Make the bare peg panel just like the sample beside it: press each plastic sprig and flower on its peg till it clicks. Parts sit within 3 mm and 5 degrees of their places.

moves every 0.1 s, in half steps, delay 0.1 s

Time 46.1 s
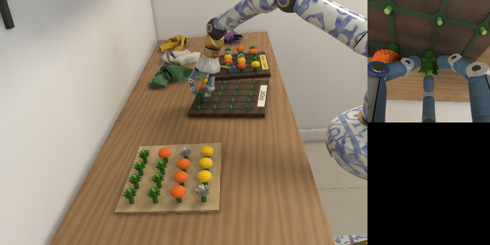C527 R502652604471596501450485415028t500478646i519511646m481511645e573561549

hold
Rt500513494i482490491m516491492
Rt500505498i494496497m506497497
Rt500499500i500501500m499500500
R500496500t500499500i501501500m499501500
Rt500499500i501501500m498501500
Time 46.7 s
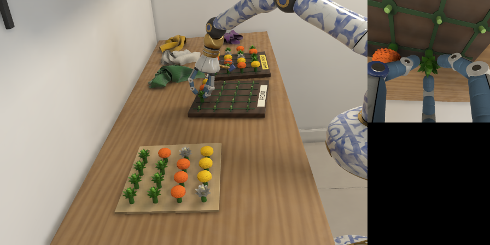C527 R502652604471596501450486415031t500476646i521512646m480511646e573560549

Rt500498500i501501500m498501500
Rt500497499i502502499m497502500
hold
Rt500498500m498501500
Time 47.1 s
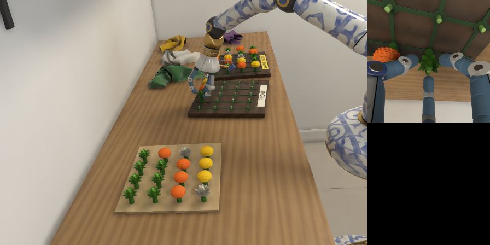C527 R502652603471596501450486415038t500473645i524514646m477513646e573560549

Ri501501501m498501501
R500498500t500499501i501501501m498501501
R500484498t500499501
R497468490i501500500
R483462465m499501500
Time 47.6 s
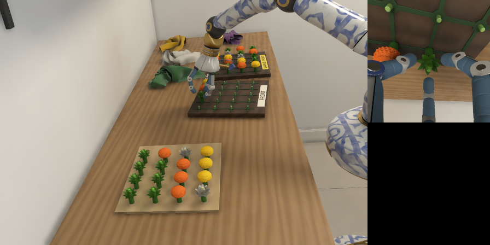C527 R502648603471596501449485415041t500471647i525515646m476514646e574558548

R467464435e485470455
R456474413e480470446
R451484402498498500500e480476444
R449490398498496500500
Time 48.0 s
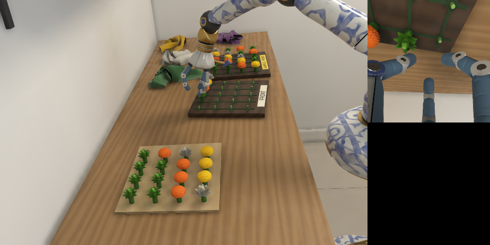C527 R495643589471596501450486415042t500471647i525514646m475515646e570552538

R449494398500496498500
R449496398500496498500
R449496398500496500500
R449498398500496500500
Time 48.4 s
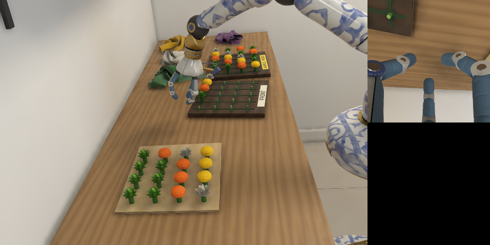C527 R484642567471596500452486414042t500471647i525514646m475515646e566551526

R451500398500494500500
R449502398498494500500
R449504398498496500500
R449504398500496500500
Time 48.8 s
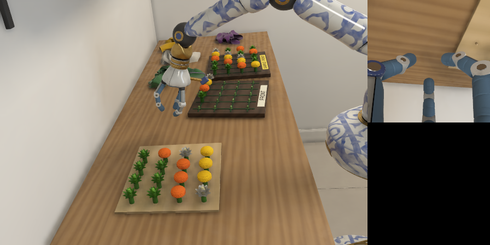C527 R472642543472596499455485412042t500471647i525514646m475515646e561553516

R449506398500496500500
R449508398
R451510400500498500500
R455514408
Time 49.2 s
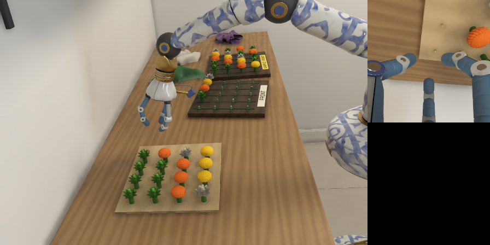C527 R462644524472596498457486411042t500471647i525514646m475515646e555560506

R462518423
R474522448
R484522469
hold
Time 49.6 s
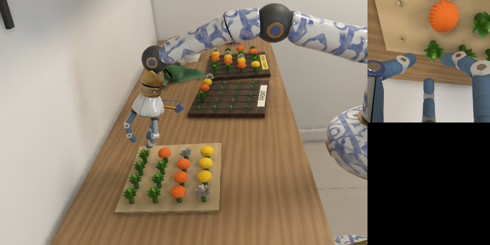C527 R455648510473596498457486411042t500471647i525514646m475515646e551569501

R498504496
hold
hold
R502508502
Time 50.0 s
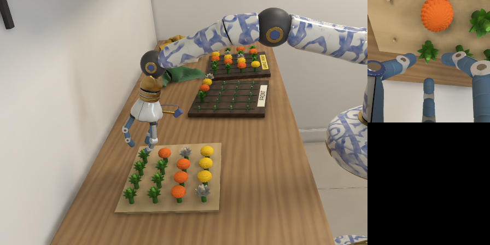C527 R454649509472596498457486411042t500471647i525514646m475515646e551569501

R502518502e498506496
R502526502e496510496
R500528500e496512498
R500524502e496512500
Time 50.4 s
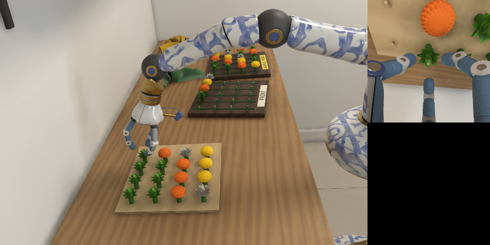C527 R455653509472596498457486411042t500471647i525514646m475515646e550571500

R500516500e498508500
R500508500500498500500e500504500
hold
hold
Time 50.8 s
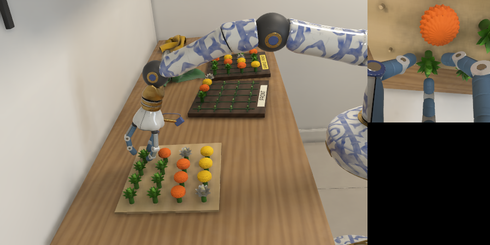C527 R455656509472596498458486410042t500471647i525514646m475515646e550572500

Rt500503500i498499500m502498500
Rt500505500i496498500m504497500
Rt500505500
Rt500505500i496498500m504498500
Rt500505500i496498500m504498500
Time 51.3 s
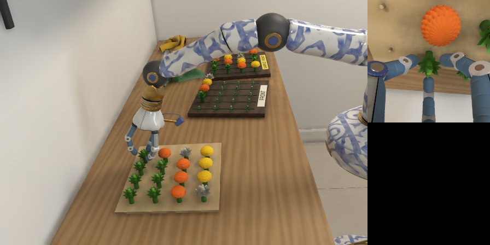C527 R455656509472596498458486410034t500476647i522513647m478513647e550572500

Rt500504498i496498498m505498498
Rt500510495i487492493m514492493
Rt500517491i478487487m522487487
R500498500t500519491i476486487m524486486
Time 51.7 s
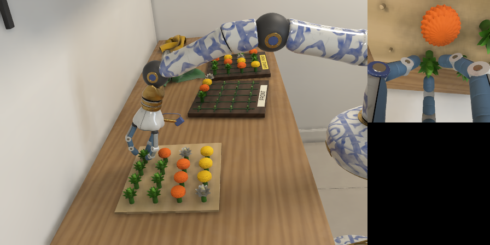C527 R455656509472596498458486410030t500478646i521512646m480512646e550572500

R502488500
R502476500i478487488m523487487
R502464500t500515493i481488490m520489490
R504456506t500512495i485490493m516491493
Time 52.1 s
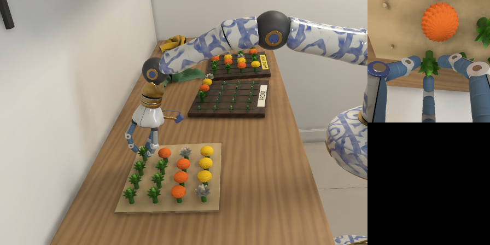C527 R455652509472596498458486410030t500478646i520512646m480511646e550570500

R516446529m516491492
R530442556500502500500i485490492
R544454579
R551470594500504500500
